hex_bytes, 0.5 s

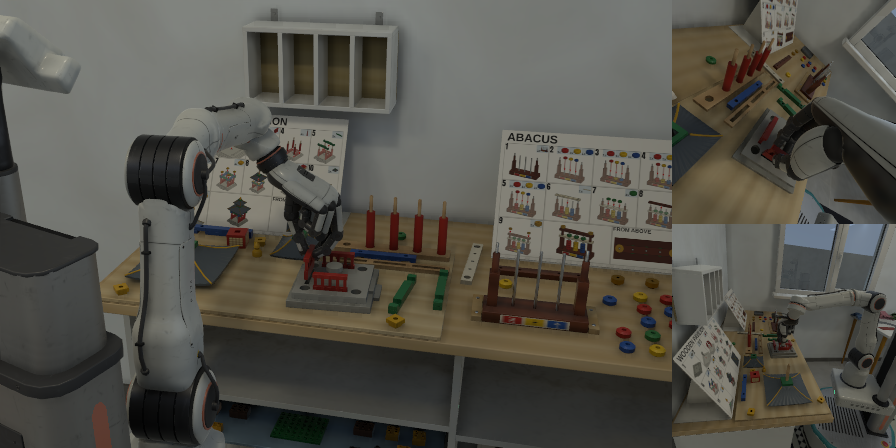R -47 651 1411, -4 100 -1, 99 4 -12, 7, tips 22 52 176, 34 81 178, 9 80 178, -14 60 80, -31 59 72. Base. Camera 751, 0 39 92, 100 -1 0

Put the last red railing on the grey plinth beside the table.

7FA7FB8277F08067D8FFF800800800800800800800800800800800800800800800800800800
